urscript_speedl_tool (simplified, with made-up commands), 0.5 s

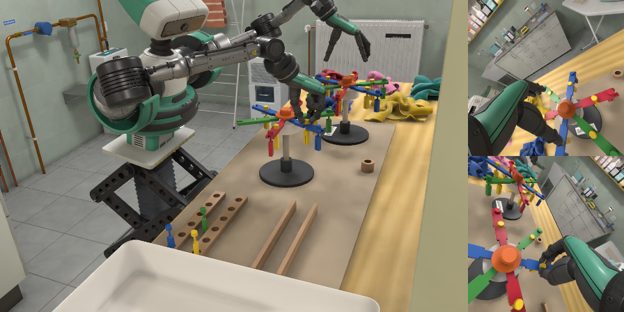R 155 434 1075, 0 100 0, 94 0 33, 7, tips 15 35 124, 24 56 125, 6 57 125, -10 41 62, -22 40 56. L 324 374 1402, 0 100 -1, -97 0 25, 96, tips 15 12 123, 21 -106 124, 4 -106 125, -13 -107 122, -28 -104 102. Base. Camera 640, -3 44 90, 100 7 0

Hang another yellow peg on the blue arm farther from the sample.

right: speedl(in_tool([0.000, 0.003, 0.005, 0.00, 0.00, 0.00]), a=5)
right: rq_move(255)
right: set_thumb([0.000, 0.000, 0.000])
right: set_index([0.000, 0.000, 0.000])
right: set_middle([0.000, 0.000, 0.000])
right: set_ring([0.000, 0.000, 0.000])
right: set_little([0.000, 0.000, 0.000])
left: speedl(in_tool([0.000, 0.000, 0.000, 0.00, 0.00, 0.00]), a=5)
left: rq_move(0)
left: set_thumb([0.000, 0.000, 0.000])
left: set_index([0.000, 0.000, 0.000])
left: set_middle([0.000, 0.000, 0.000])
left: set_ring([0.000, 0.000, 0.000])
left: set_little([0.000, 0.000, 0.000])
set_base([0.000, 0.000, 0.000])
